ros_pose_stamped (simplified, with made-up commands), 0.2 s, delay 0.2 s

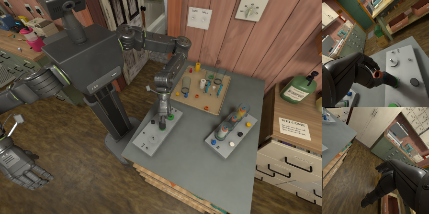R 324 -383 1173, 0 0 -100, 100 0 0, 81, tips 13 -10 103, 18 89 104, 3 90 105, -11 90 102, -24 88 86. L 425 77 1010, 0 0 -100, -64 76 0, 21, tips 13 -22 105, 20 -54 105, 5 -56 105, -9 -36 47, -18 -35 42. Base. Camera 697 -198 1651, -41 41 -81, 75 67 -4
right_pose: {position: {x: 0.3236, y: -0.3833, z: 1.1733}, orientation: {x: -0.707, y: -0.707, z: 0.001, w: 0.001}}
right_gripper: {position: 0.0806}
right_thumb: {thumb_x: 0.0125, thumb_y: -0.0104, thumb_z: 0.1033}
right_index: {index_x: 0.0177, index_y: 0.0890, index_z: 0.1043}
right_middle: {middle_x: 0.0033, middle_y: 0.0896, middle_z: 0.1053}
right_ring: {ring_x: -0.0105, ring_y: 0.0899, ring_z: 0.1022}
right_little: {little_x: -0.0237, little_y: 0.0879, little_z: 0.0858}
left_pose: {position: {x: 0.4250, y: 0.0766, z: 1.0100}, orientation: {x: -0.343, y: 0.939, z: 0.001, w: 0.001}}
left_gripper: {position: 0.0209}
left_thumb: {thumb_x: 0.0133, thumb_y: -0.0216, thumb_z: 0.1049}
left_index: {index_x: 0.0202, index_y: -0.0544, index_z: 0.1049}
left_middle: {middle_x: 0.0049, middle_y: -0.0558, middle_z: 0.1054}
left_ring: {ring_x: -0.0090, ring_y: -0.0361, ring_z: 0.0468}
left_little: {little_x: -0.0184, little_y: -0.0348, little_z: 0.0424}
base: {forward: 0.0000, left: 0.0000, turn_left: 0.000}

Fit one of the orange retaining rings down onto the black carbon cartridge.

right_pose: {position: {x: 0.3235, y: -0.3830, z: 1.1735}, orientation: {x: -0.707, y: -0.707, z: 0.001, w: 0.000}}
right_thumb: {thumb_x: 0.0125, thumb_y: -0.0103, thumb_z: 0.1033}
left_pose: {position: {x: 0.4255, y: 0.0772, z: 1.0236}, orientation: {x: -0.343, y: 0.939, z: 0.001, w: 0.001}}
left_gripper: {position: 0.0258}
left_thumb: {thumb_x: 0.0132, thumb_y: -0.0201, thumb_z: 0.1048}
left_index: {index_x: 0.0202, index_y: -0.0569, index_z: 0.1049}
left_middle: {middle_x: 0.0049, middle_y: -0.0584, middle_z: 0.1054}
left_ring: {ring_x: -0.0090, ring_y: -0.0351, ring_z: 0.0478}
left_little: {little_x: -0.0184, little_y: -0.0342, little_z: 0.0444}
base: {forward: 0.0001, left: -0.0001, turn_left: 0.000}
